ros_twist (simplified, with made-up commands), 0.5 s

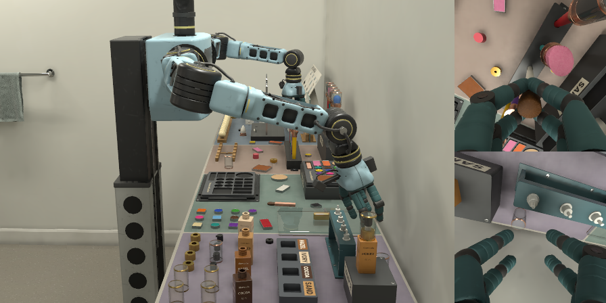R 499 -470 959, 33 9 -94, -26 97 0, 38, tips 19 -27 131, 19 27 131, -19 27 131, -19 -27 131. L 401 443 986, 0 0 -100, 88 48 0, 0, tips 20 3 130, 19 -7 130, -19 -6 131, -19 4 130. Base. Camera 254 -1605 1424, -5 96 -27, 100 5 -2

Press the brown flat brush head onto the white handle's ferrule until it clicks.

right_twist: {linear: {x: 0.000, y: -0.002, z: -0.001}, angular: {x: 0.00, y: 0.00, z: 0.00}}
right_gripper: {position: 0.038}
right_thumb: {thumb_x: 0.000, thumb_y: 0.000, thumb_z: 0.000}
right_index: {index_x: 0.000, index_y: 0.000, index_z: 0.000}
right_middle: {middle_x: 0.000, middle_y: 0.000, middle_z: 0.000}
right_ring: {ring_x: 0.000, ring_y: 0.000, ring_z: 0.000}
left_twist: {linear: {x: -0.001, y: -0.002, z: -0.036}, angular: {x: 0.00, y: 0.00, z: 0.00}}
left_gripper: {position: 0.000}
left_thumb: {thumb_x: 0.000, thumb_y: 0.000, thumb_z: 0.000}
left_index: {index_x: 0.000, index_y: 0.000, index_z: 0.000}
left_middle: {middle_x: 0.000, middle_y: 0.000, middle_z: 0.000}
left_ring: {ring_x: 0.000, ring_y: 0.000, ring_z: 0.000}
cmd_vel: {linear: {x: 0.000, y: 0.000}, angular: {z: 0.000}}
